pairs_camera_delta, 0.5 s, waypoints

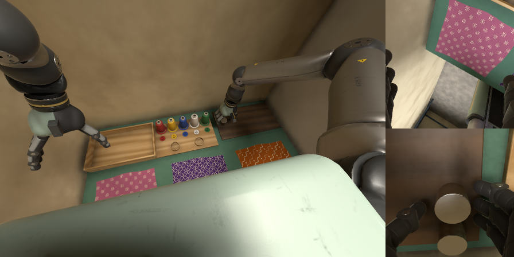R 193 -53 784, -1 49 87, -98 18 -11, 57, tips 0 -38 145, 23 36 147, 0 36 146, -23 36 147. L -336 62 366, -22 76 60, 82 -18 54, 126, tips 0 76 145, 23 -74 147, 0 -74 147, -23 -74 147. Base. Head -12 60. Camera 1496, 0 -50 -87

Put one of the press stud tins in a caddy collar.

R: position x=+0 y=+0 z=+1 grip=-25 thumb thumb_x=+0 thumb_y=+14 thumb_z=+0 index index_x=+0 index_y=-13 index_z=+0 middle middle_x=+0 middle_y=-13 middle_z=+0 ring ring_x=+0 ring_y=-14 ring_z=+0 | L: position x=+0 y=+0 z=+0
